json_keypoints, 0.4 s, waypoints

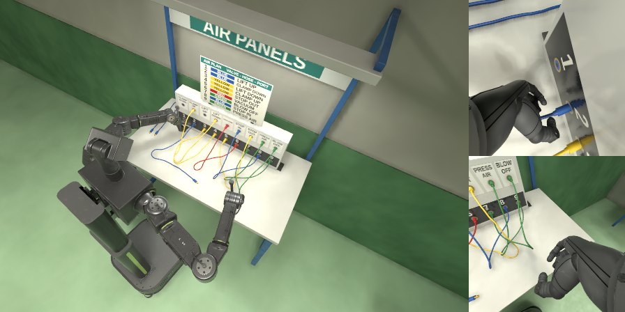R 394 -375 1051, 9 62 -78, 65 -63 -42, 14, tips 14 21 91, 14 58 91, 6 37 63, -8 34 56, -17 33 50. L 702 216 879, 63 -66 -41, 8 -47 88, 15, tips 14 -20 91, 14 -59 92, 5 -37 62, -8 -34 55, -18 -33 49. Base. Camera -126 -641 2212, 51 29 -81, 61 -79 10
{"right": {"points": [383.4, -449.2, 1144.6, 383.3, -364.5, 1057.9, 405.3, -385.7, 1043.7], "thumb": [14.3, 21.1, 90.5], "index": [14.4, 57.8, 91.1], "middle": [5.6, 37.0, 62.6], "ring": [-8.1, 33.8, 55.7], "little": [-17.4, 32.6, 50.1]}, "left": {"points": [626.9, 295.6, 927.4, 703.7, 207.8, 894.3, 701.0, 224.2, 863.1], "thumb": [14.3, -19.8, 91.3], "index": [14.4, -58.9, 91.7], "middle": [5.1, -36.6, 61.6], "ring": [-8.3, -34.1, 54.9], "little": [-18.1, -33.1, 49.0]}, "base": [0.0, 0.0, 0.000]}

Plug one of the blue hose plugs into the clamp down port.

{"right": {"points": [383.7, -448.7, 1144.8, 383.4, -363.8, 1058.2, 405.6, -385.4, 1043.7], "thumb": [14.4, 20.5, 90.1], "index": [14.5, 58.3, 91.1], "middle": [5.6, 37.1, 62.7], "ring": [-8.2, 33.9, 55.3], "little": [-17.7, 33.1, 49.6]}, "left": {"points": [551.8, 303.9, 947.4, 620.6, 211.6, 909.7, 619.3, 228.6, 880.7], "thumb": [14.3, -21.0, 90.5], "index": [14.4, -57.5, 91.6], "middle": [5.1, -36.7, 61.7], "ring": [-8.4, -34.2, 55.1], "little": [-17.9, -33.2, 49.9]}, "base": [-0.3, 0.0, 0.000]}
